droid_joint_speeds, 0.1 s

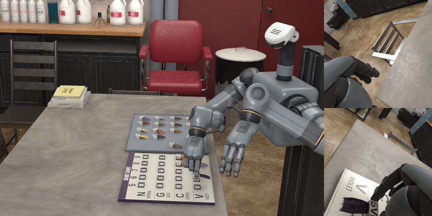R joints 51 13 -55 108 39 -78 25, 468 182 833, 1 3 -100, 51 86 3, 10, tips 16 28 123, 25 65 125, 6 45 64, -13 42 56. L joints -11 82 35 134 64 -104 72, 434 443 1003, 0 0 -100, -71 -70 0, 96, tips 17 13 122, 29 -106 123, 6 -107 125, -18 -107 121. Torso joints 508. Base. Camera 944 1599 1633, -22 -91 -34, -97 22 2

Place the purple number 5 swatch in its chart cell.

[-0.08, -0.02, -0.04, -0.01, -0.09, 0.08, 0.07, 1.00, 0.000, 0.000, 0.000, 0.000, 0.000, 0.000, 0.000, 0.000, 0.000, 0.000, 0.000, 0.000, 0.00, 0.00, 0.00, 0.00, 0.00, 0.00, 0.00, 0.00, 0.000, 0.000, 0.000, 0.000, 0.000, 0.000, 0.000, 0.000, 0.000, 0.000, 0.000, 0.000, 0.000, 0.000, 0.000, 0.00]
